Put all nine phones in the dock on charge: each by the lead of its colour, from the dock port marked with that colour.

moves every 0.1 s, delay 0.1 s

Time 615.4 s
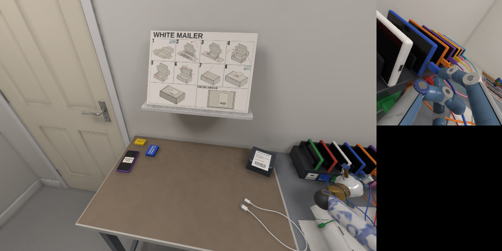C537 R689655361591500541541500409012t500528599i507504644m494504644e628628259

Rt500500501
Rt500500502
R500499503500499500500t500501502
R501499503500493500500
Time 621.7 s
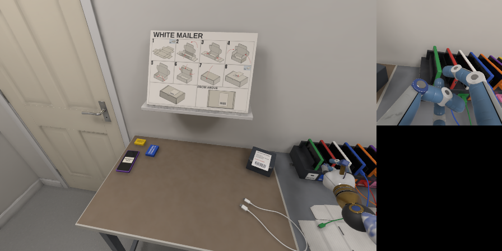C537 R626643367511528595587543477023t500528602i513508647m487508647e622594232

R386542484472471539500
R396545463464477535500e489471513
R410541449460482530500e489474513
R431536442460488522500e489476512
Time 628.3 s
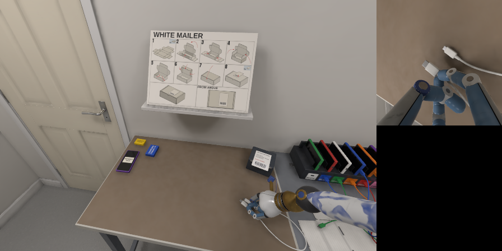C537 R564672337457583536564556447012t500528601i504504643m492504644e609568254

R500483499e497496489
R501475499
R506467494499502500500
R510461488499504500500
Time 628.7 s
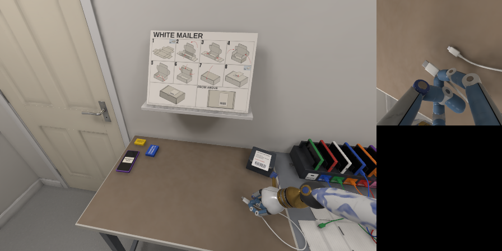C537 R565662336458583536563555446012t500528601i504504643m492504644e605564247

R513458482499506500500e481486459
R515458480499507500500
R518459480499508500500
R521463483499508500500
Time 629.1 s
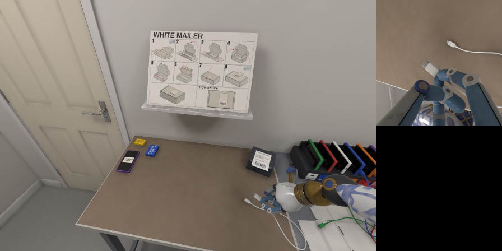C537 R572644328463584539558554439012t500528601i504504643m492504644e595557230

R529476491498511500500e486496480
R538488500498514500500
R544496507498515500500
R547500510497516499500
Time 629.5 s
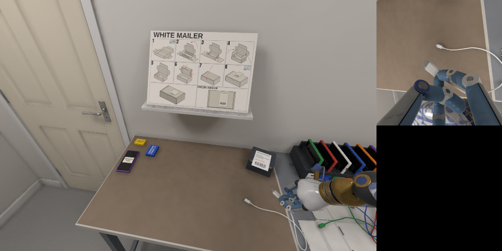C537 R587637327471585543545552428012t500528601i504504643m492504644e591555225

R548502510497517498500e499494516
R549503511497518497500e500496517
R549502510498517498500
R549502511498517498500
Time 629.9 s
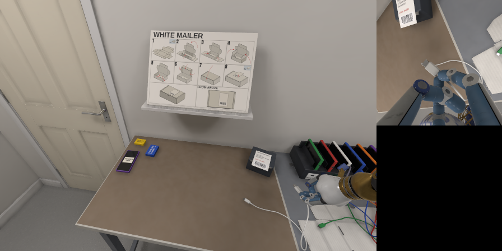C537 R608638332483588545526548416012t500528601i504504643m492503644e592554232

R549502511497518497500
R548503511497518497500e505500523
R547504512498517497500e509504522
R544508513498516498500e512506523
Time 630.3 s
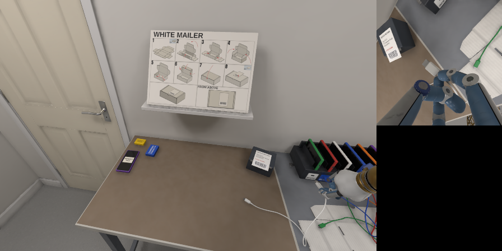C537 R629640337496590544506544411012t500528601i504504643m492503644e595555242

R536518518498513498500e515510526
R528528522499509498500
R522535525499507498500
R519538526499506498500
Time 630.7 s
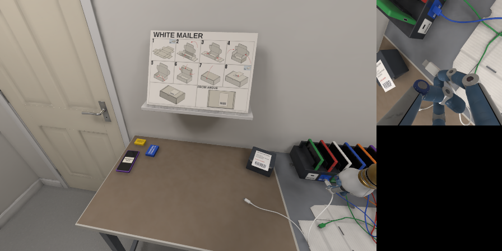C537 R643652347504591542492542410012t500528601i504504643m492503644e603562254

R517539527499505498500
R517537526500505499500
R513529526500504499500
R509520524
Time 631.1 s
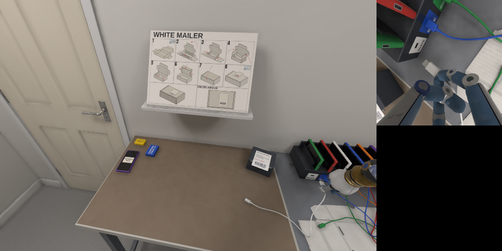C537 R649666358507591541487541410012t500528601i504504643m492503644e609572267

R505511519
R502505513500501499500
R500502507
hold
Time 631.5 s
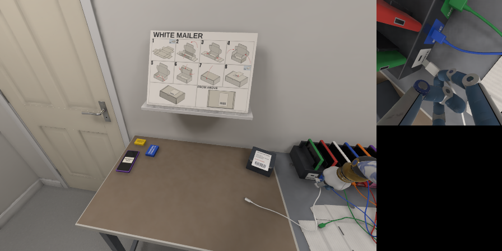C537 R651668362508591540486541410012t500528601i504504643m492503644e610575273

hold
hold
hold
hold
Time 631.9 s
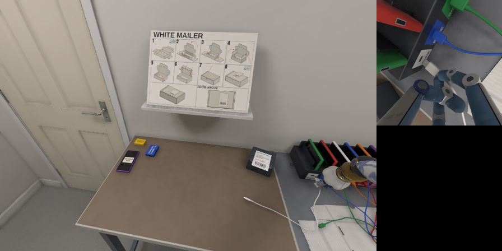C537 R650668362508591541486541410012t500528601i504504643m492503644e610575273

hold
hold
hold
hold
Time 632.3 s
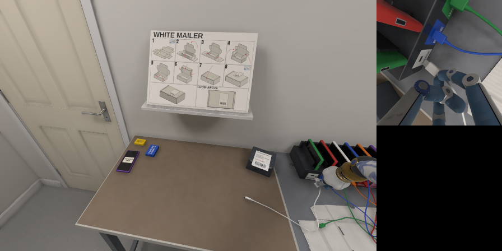C537 R650668362508591541486541410012t500528601i504504643m492503644e610575273

hold
hold
hold
hold
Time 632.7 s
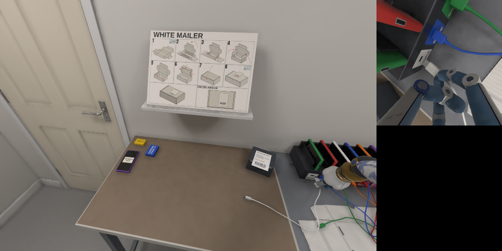C537 R650668362508591541486541410012t500528601i504504643m492503644e610575273

hold
R501500503499497500500
R502501506497495500500
R503501508496494500500
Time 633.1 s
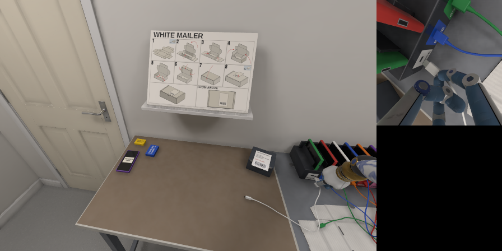C537 R651669364507592538491539408012t500528601i504504643m492503644e610577274

R502502508496495500500
R500503506498497500500
R497505503
R496505501
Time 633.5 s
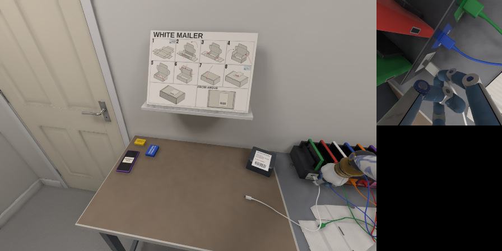C537 R651670366505593536494536407012t500528601i504504643m492503644e611580278

R497505501
hold
R501499502t500500501
R501497505i489497493m509499496
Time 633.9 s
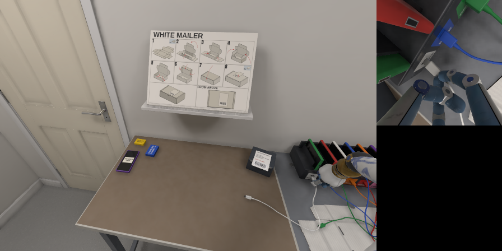C537 R650671366505593536494536407013t500528601i503506643m491504644e611580278

R501497507t500499498
R501498507i490494493
Ri492493494m510497495
Ri494492495m511496494
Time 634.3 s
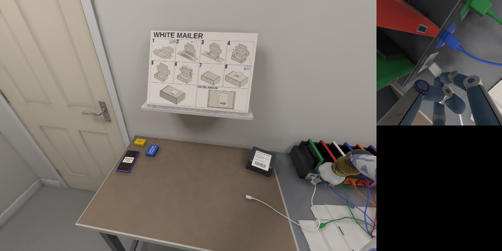C537 R650671368505593536494536407016t500527599i502509643m490506645e611581280

hold
hold
hold
hold
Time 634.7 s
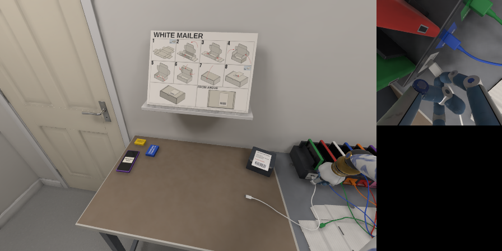C537 R650671368505593536494536407016t500527599i502509643m490505645e611581280

hold
hold
hold
hold
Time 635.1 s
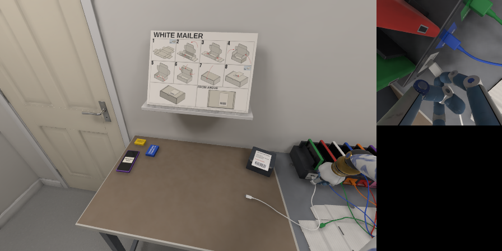C537 R650671368505593536494536407016t500527599i502509643m490505645e611581280

hold
hold
hold
hold
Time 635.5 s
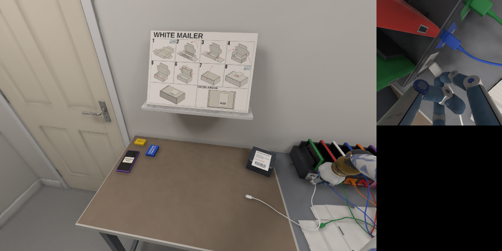C537 R650671368505593536494536407016t500527599i502509643m490505645e611581280

hold
R501500500
R501500497
R501498493
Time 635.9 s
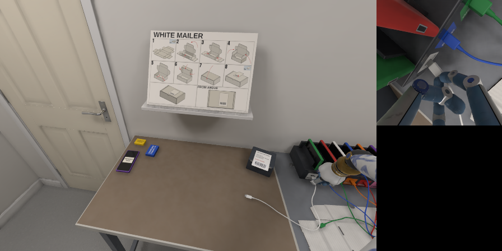C537 R650671367505593536494536407014t500527599i503507643m490503644e611580279

R501496490
R502495491
R503495494
R502497497
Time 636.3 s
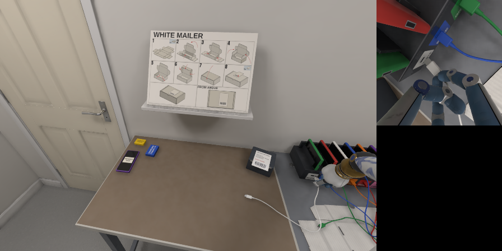C537 R651669364505593536494536407012t500527599i503505643m491501644e611578276

hold
hold
hold
hold
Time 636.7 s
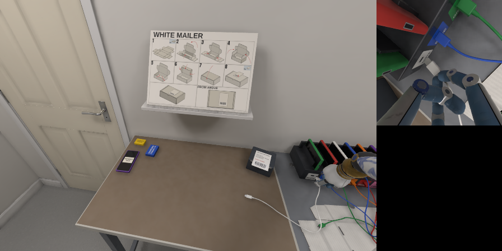C537 R651669363505593536494536407012t500527599i503505643m491501644e611578276

hold
hold
hold
hold
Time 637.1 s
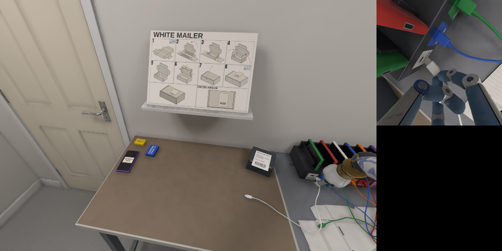C537 R651669363505593536494536407012t500527599i503505643m491501644e611578276

hold
hold
hold
hold
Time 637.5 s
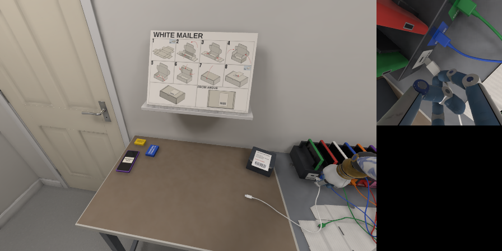C537 R651669363505593536494536407012t500527599i503505643m491501644e611578276

hold
hold
R500500502499495500500
R501501505499490500500
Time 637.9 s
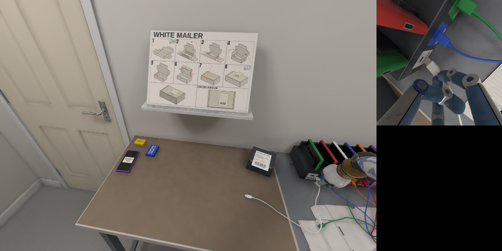C537 R651669364504593536497536407012t500527599i503505643m491501644e611579276

R501502507499488500500
R500502506500488500500
R499503504500493500500
R498505502
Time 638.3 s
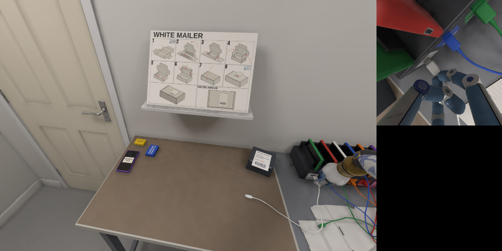C537 R651670366499594535511535407012t500527599i503505643m491501644e613584278

R496506501
R497505501
R499502501
R500499502
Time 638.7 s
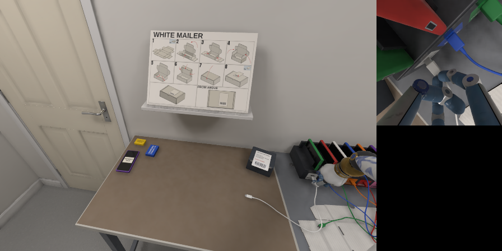C537 R650672367499594535511535407012t500527599i503505643m491501644e613584278

R501498505
R502497507
R501498507
hold
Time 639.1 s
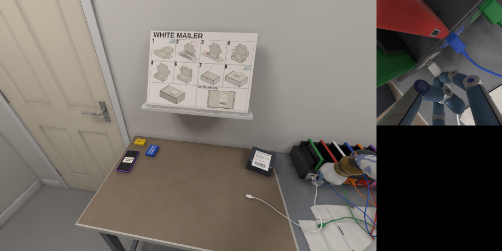C537 R651671368499594535511535407015t500527599i502509643m490505645e613585280

Rt500500499
Ri495493495
Ri495493496
Rt500500501
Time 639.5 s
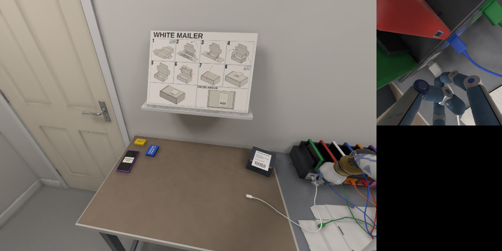C537 R651671368499594535511535407016t500527598i502509643m490506645e613585280

hold
Rt500501502
hold
hold
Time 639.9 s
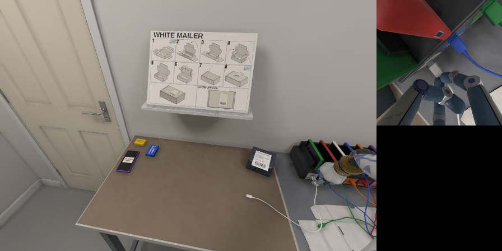C537 R651671368499594535511535407017t500528601i502510643m490506645e613585280

R501500502507502500500
R501500501514505500500e508496475
R501500501517507500500
R502500501517507500500
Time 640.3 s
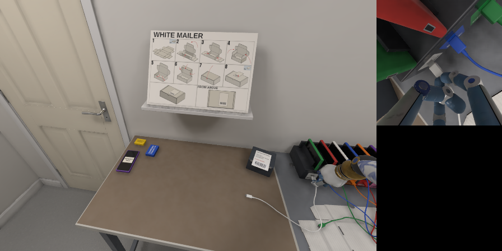C537 R651671368501588548506548413018t500528601i502510644m490507645e615583272

R501500501518507500500
R502500501518507500500
R502501502517507500500
R502501502517507500500
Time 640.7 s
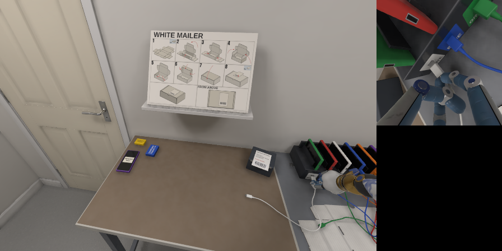C537 R651671368507572569497570428019t500528601i502511644m489508646e619584261

R502501502518508500500
R503501502517508500500
R503500504511505500500
R503499506
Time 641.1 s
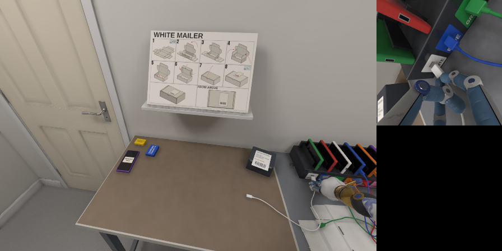C537 R651671367512559580491581442020t500528601i502510644m488509646e623591252

R503499507
hold
hold
hold
